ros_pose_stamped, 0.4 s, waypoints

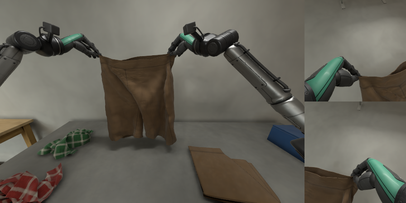R 697 -86 549, 71 51 -49, 57 -1 82, 0, tips 12 50 120, 22 55 126, 4 59 126, -12 50 121, -28 51 109. L 699 258 548, 71 -50 -50, -58 -1 -82, 0, tips 13 -46 124, 22 -49 125, 8 -52 127, -12 -47 122, -28 -49 109. Base. Head 0 8. Camera 179 0 489, 95 0 -32, 0 -100 0
right_pose: {position: {x: 0.6972, y: -0.0859, z: 0.5490}, orientation: {x: 0.521, y: 0.689, z: 0.481, w: 0.150}}
right_gripper: {position: 0.0000}
right_thumb: {thumb_x: 0.0121, thumb_y: 0.0502, thumb_z: 0.1195}
right_index: {index_x: 0.0220, index_y: 0.0551, index_z: 0.1257}
right_middle: {middle_x: 0.0037, middle_y: 0.0586, middle_z: 0.1263}
right_ring: {ring_x: -0.0122, ring_y: 0.0498, ring_z: 0.1211}
right_little: {little_x: -0.0277, little_y: 0.0514, little_z: 0.1088}
left_pose: {position: {x: 0.6988, y: 0.2585, z: 0.5476}, orientation: {x: -0.525, y: 0.688, z: -0.479, w: 0.149}}
left_gripper: {position: 0.0000}
left_thumb: {thumb_x: 0.0131, thumb_y: -0.0459, thumb_z: 0.1237}
left_index: {index_x: 0.0225, index_y: -0.0494, index_z: 0.1254}
left_middle: {middle_x: 0.0083, middle_y: -0.0524, middle_z: 0.1266}
left_ring: {ring_x: -0.0123, ring_y: -0.0471, ring_z: 0.1219}
left_little: {little_x: -0.0280, little_y: -0.0488, little_z: 0.1091}
base: {forward: 0.0000, left: 0.0000, turn_left: 0.000}
head: {pan: 0.001, tilt: 0.139}

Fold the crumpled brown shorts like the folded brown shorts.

right_pose: {position: {x: 0.6968, y: -0.0861, z: 0.5496}, orientation: {x: 0.521, y: 0.689, z: 0.482, w: 0.151}}
right_thumb: {thumb_x: 0.0195, thumb_y: 0.0740, thumb_z: 0.1052}
right_index: {index_x: 0.0193, index_y: 0.0342, index_z: 0.1155}
right_middle: {middle_x: 0.0047, middle_y: 0.0446, middle_z: 0.1193}
right_ring: {ring_x: -0.0121, ring_y: 0.0497, ring_z: 0.1211}
right_little: {little_x: -0.0276, little_y: 0.0514, little_z: 0.1088}
left_pose: {position: {x: 0.6984, y: 0.2586, z: 0.5481}, orientation: {x: -0.524, y: 0.688, z: -0.479, w: 0.149}}
left_thumb: {thumb_x: 0.0204, thumb_y: -0.0815, thumb_z: 0.1028}
left_index: {index_x: 0.0180, index_y: -0.0262, index_z: 0.1133}
left_middle: {middle_x: 0.0052, middle_y: -0.0392, middle_z: 0.1193}
left_ring: {ring_x: -0.0123, ring_y: -0.0470, ring_z: 0.1219}
left_little: {little_x: -0.0279, little_y: -0.0488, little_z: 0.1091}
head: {pan: 0.001, tilt: 0.140}
